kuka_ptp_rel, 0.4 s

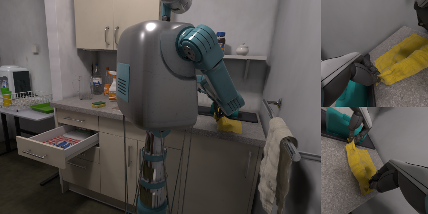R joints 43 0 -71 90 1 -98 80, 439 40 383, 3 -1 -100, 98 -20 3, 0, tips 13 42 124, 21 47 125, 4 49 125. L joints 48 31 -51 75 57 -53 -7, 570 176 382, 2 -2 -100, -80 60 -3, 0, tips 14 -40 125, 22 -52 126, 3 -51 125. Torso joints 472. Base. Camera -396 -807 706, 44 86 -25, 89 -45 5

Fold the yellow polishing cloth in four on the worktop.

R: PTP_REL {A1 3.70, A2 -4.43, A3 -5.88, A4 -4.96, A5 3.28, A6 -0.96, A7 7.01}
L: PTP_REL {A1 1.02, A2 1.38, A3 1.38, A4 -5.66, A5 8.61, A6 0.79, A7 -12.52}
SET_torso({t1 0.8})
